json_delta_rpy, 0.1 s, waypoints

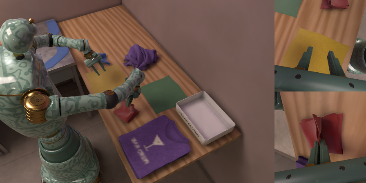R 502 -141 868, -40 -12 -91, 87 25 -42, 3. L 438 142 941, 27 -48 -84, -96 -14 -22, 38. Base. Camera 207 -928 1984, 27 59 -77, 89 -45 -3

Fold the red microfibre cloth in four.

{"right": {"position": {"x": 9.5, "y": 2.7, "z": -12.0}, "rotation": {"roll": 0.0, "pitch": -0.5, "yaw": 0.1}, "grip": 0.00}, "left": {"position": {"x": 0.2, "y": -0.2, "z": -0.5}, "rotation": {"roll": 0.3, "pitch": -0.7, "yaw": 0.1}}, "base": {"forward": 0.3, "left": 0.0, "turn_left": 0.0}}
